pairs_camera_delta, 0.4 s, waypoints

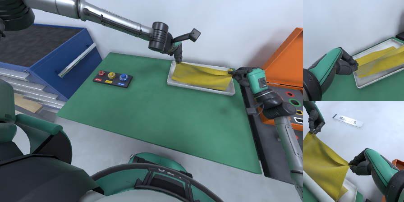R 395 -134 493, -26 -45 85, -17 -85 -50, 0, tips 15 47 123, 25 53 126, 5 37 120, -10 43 56, -22 42 51. L 134 -202 498, 37 43 82, -27 90 -35, 0, tips 15 -40 125, 23 -49 125, 5 -47 126, -10 -43 56, -22 -42 51. Base. Head 16 49. Camera 467, -4 -55 -83

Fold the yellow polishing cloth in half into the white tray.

R: position x=+1 y=+11 z=+11 rotation rx=-4.1 ry=+1.3 rz=-0.1 grip=+1 thumb thumb_x=+2 thumb_y=+11 thumb_z=-5 index index_x=-4 index_y=-12 index_z=-5 middle middle_x=+0 middle_y=+2 middle_z=+2 ring ring_x=+0 ring_y=+0 ring_z=+0 little little_x=+1 little_y=-1 little_z=+1 | L: position x=+7 y=-8 z=+25 rotation rx=+0.5 ry=-0.2 rz=-0.2 grip=+1 thumb thumb_x=+1 thumb_y=-19 thumb_z=-7 index index_x=-3 index_y=+9 index_z=-4 middle middle_x=+0 middle_y=+9 middle_z=-4 ring ring_x=+0 ring_y=+1 ring_z=+1 little little_x=+0 little_y=+0 little_z=+0 | base forward=+0 left=+0 turn_left=+0.0 | head pan=-0.1 tilt=+0.0
